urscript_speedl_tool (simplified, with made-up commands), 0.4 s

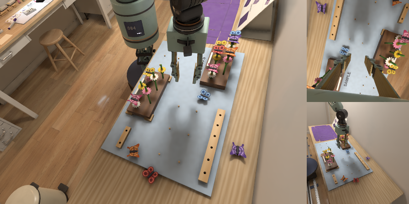R 53 551 469, -2 100 1, -97 -2 25, 60. Base. Camera 1531, -13 83 54, 99 15 0

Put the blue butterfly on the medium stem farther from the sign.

speedl(in_tool([-0.014, -0.171, 0.139, 0.00, 0.01, 0.76]), a=5)
rq_move(168)
set_base([0.000, 0.000, 0.000])
